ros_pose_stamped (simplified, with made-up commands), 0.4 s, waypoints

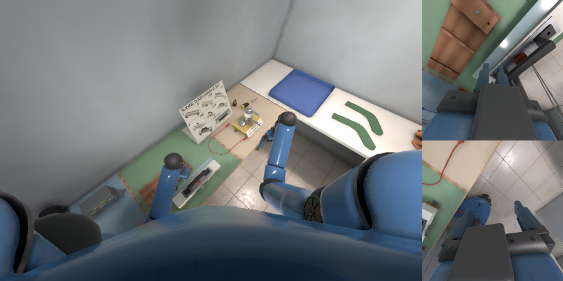R 467 -387 969, 0 0 -100, 0 -100 0, 94. L 343 128 910, 1 0 -100, -35 -94 -1, 19. Base. Camera 97 -7 1684, 51 -5 -86, -10 -100 0
right_pose: {position: {x: 0.4675, y: -0.3870, z: 0.9685}, orientation: {x: 1.000, y: 0.000, z: 0.000, w: 0.000}}
right_gripper: {position: 0.0940}
left_pose: {position: {x: 0.3431, y: 0.1276, z: 0.9101}, orientation: {x: -0.984, y: 0.176, z: -0.003, w: 0.003}}
left_gripper: {position: 0.0187}
base: {forward: 0.0000, left: 0.0000, turn_left: 0.000}

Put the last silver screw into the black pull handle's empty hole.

right_pose: {position: {x: 0.4678, y: -0.3868, z: 0.9684}, orientation: {x: 1.000, y: 0.000, z: 0.000, w: 0.000}}
left_pose: {position: {x: 0.4365, y: 0.1437, z: 0.8712}, orientation: {x: -0.977, y: -0.212, z: 0.001, w: 0.003}}
